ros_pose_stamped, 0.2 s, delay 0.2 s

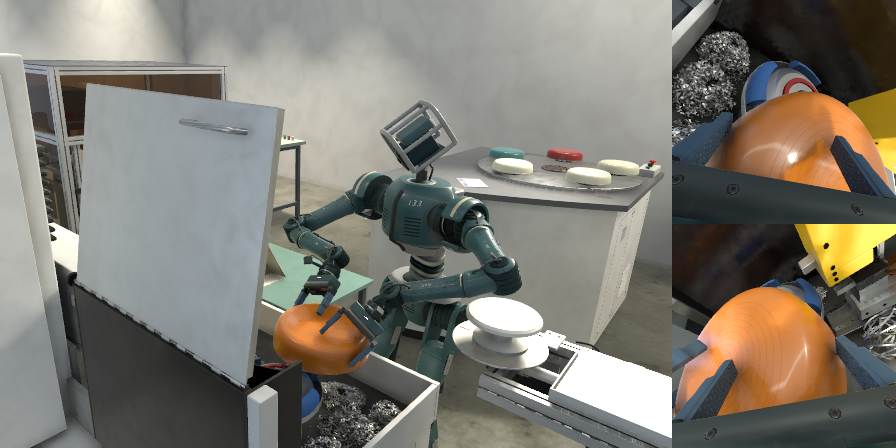R 526 19 1002, 79 28 -55, 9 -94 -34, 110. L 563 212 987, 80 -16 -58, 21 -83 52, 110. Base. Camera 1360 1135 1747, -61 -73 -32, -77 63 3
right_pose: {position: {x: 0.5255, y: 0.0194, z: 1.0016}, orientation: {x: -0.880, y: 0.036, z: -0.439, w: 0.175}}
right_gripper: {position: 0.1100}
left_pose: {position: {x: 0.5630, y: 0.2122, z: 0.9866}, orientation: {x: 0.863, y: 0.216, z: 0.412, w: 0.197}}
left_gripper: {position: 0.1100}
base: {forward: 0.0000, left: 0.0000, turn_left: 0.000}

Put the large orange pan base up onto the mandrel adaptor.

right_pose: {position: {x: 0.6062, y: 0.0556, z: 1.0052}, orientation: {x: -0.887, y: 0.023, z: -0.428, w: 0.175}}
left_pose: {position: {x: 0.6438, y: 0.2247, z: 0.9818}, orientation: {x: 0.861, y: 0.225, z: 0.390, w: 0.235}}
base: {forward: -0.0001, left: 0.0001, turn_left: 0.000}
